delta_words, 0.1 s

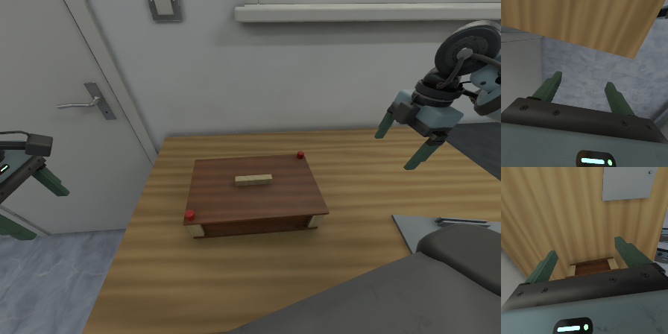R 353 282 347, 0 100 0, 9 0 -100, 107. L -383 295 180, 0 100 -1, 8 -1 -100, 81. Base. Head -18 45. Camera 487, 0 71 71, 100 0 0

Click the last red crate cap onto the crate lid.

R right 29 up 5 near 12 tipaway 0 open 3 L right 0 B500500500
